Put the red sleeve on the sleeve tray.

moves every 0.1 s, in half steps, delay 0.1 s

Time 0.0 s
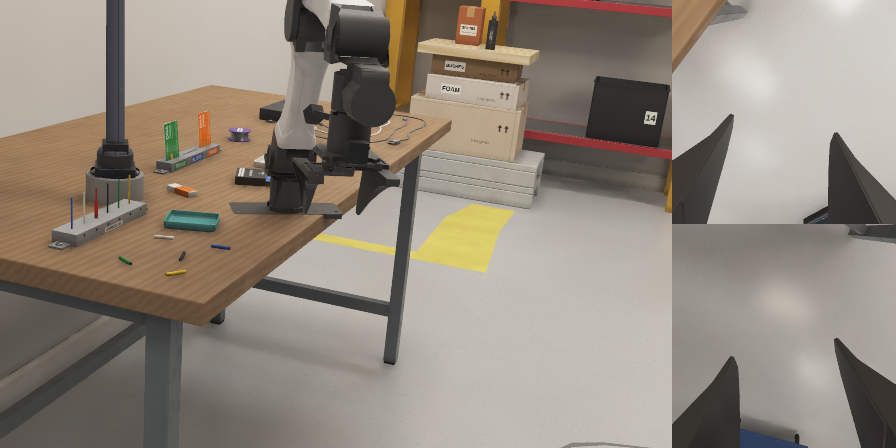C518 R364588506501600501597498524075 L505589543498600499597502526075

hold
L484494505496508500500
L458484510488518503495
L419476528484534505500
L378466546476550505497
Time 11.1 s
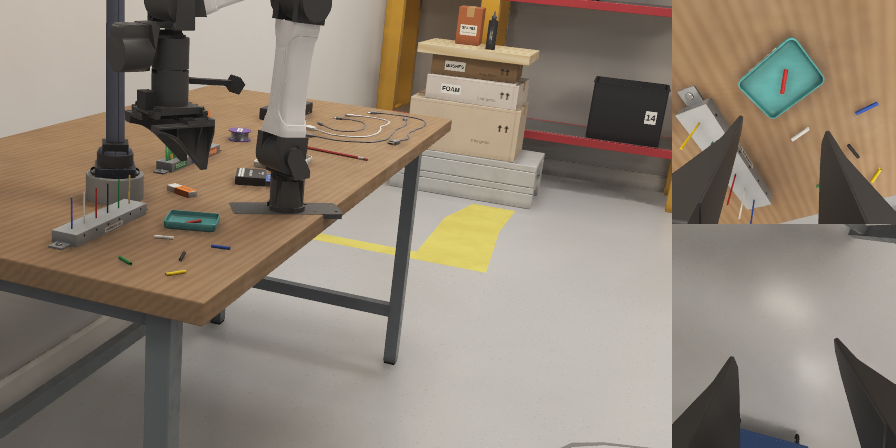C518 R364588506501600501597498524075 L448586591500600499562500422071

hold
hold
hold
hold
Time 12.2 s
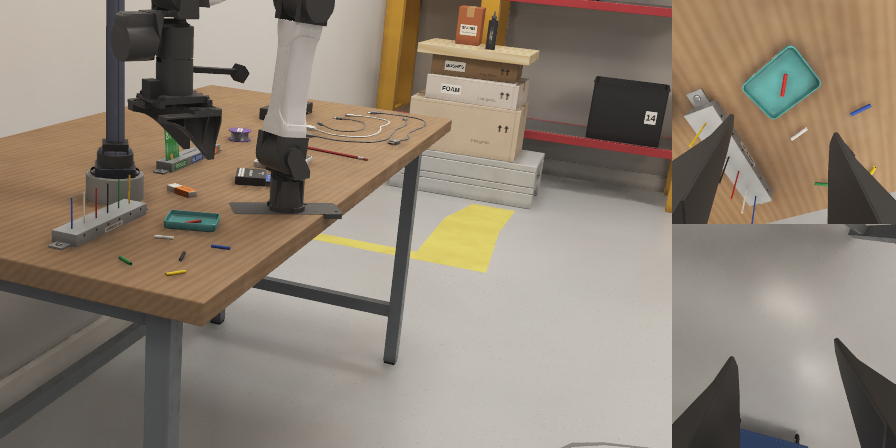C518 R364588506501600501597498524075 L450583592501600501562500422075

done
